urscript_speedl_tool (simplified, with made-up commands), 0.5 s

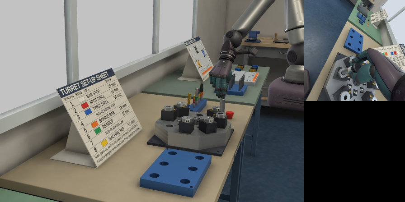R 291 387 1477, 0 100 0, -50 0 -86, 11, tips 15 33 124, 24 61 125, 6 58 125, -10 42 56, -22 42 51. Base. Camera 590, 1 27 96, 100 -2 0

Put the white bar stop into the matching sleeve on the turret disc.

speedl(in_tool([-0.003, 0.000, 0.021, 0.00, 0.00, 0.00]), a=5)
rq_move(255)
set_thumb([0.000, 0.000, 0.000])
set_index([0.000, 0.000, 0.000])
set_middle([0.000, 0.000, 0.000])
set_ring([0.000, 0.000, 0.000])
set_little([0.000, 0.000, 0.000])
set_base([0.000, 0.000, 0.000])
